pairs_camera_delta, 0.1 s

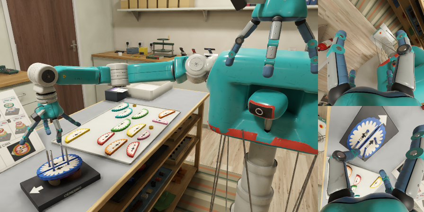R -364 102 785, -1 94 35, -73 -25 64, 66, tips 0 -40 123, 96 0 108, 0 40 123, -94 0 110. L 207 -79 427, -1 94 35, -90 -16 41, 126, tips 0 73 123, 73 0 123, 0 -73 123, -73 0 123. Base. Camera 550, 1 -94 -35

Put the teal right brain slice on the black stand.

R: position x=+10 y=-26 z=+40 rotation rx=+0.0 ry=+7.0 rz=+2.6 grip=+1 thumb thumb_x=+0 thumb_y=-1 thumb_z=+0 index index_x=+0 index_y=+0 index_z=+0 middle middle_x=+0 middle_y=+1 middle_z=+0 ring ring_x=-2 ring_y=+0 ring_z=-2 | L: position x=+0 y=+0 z=+0 rotation rx=-0.1 ry=+0.0 rz=+0.0 | base forward=+0 left=+0 turn_left=+0.0
